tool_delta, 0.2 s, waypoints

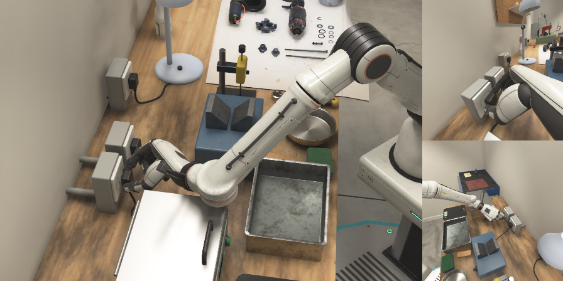R -206 1148 1055, -75 66 4, -7 -15 99, 16, tips 21 42 175, 22 94 177, 9 64 89, -15 61 79, -31 60 72. Camera 1245, 0 69 72, 100 0 0

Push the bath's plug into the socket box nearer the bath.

R500500500500500500485t503523492i504477492m500500500r500500499l501499501
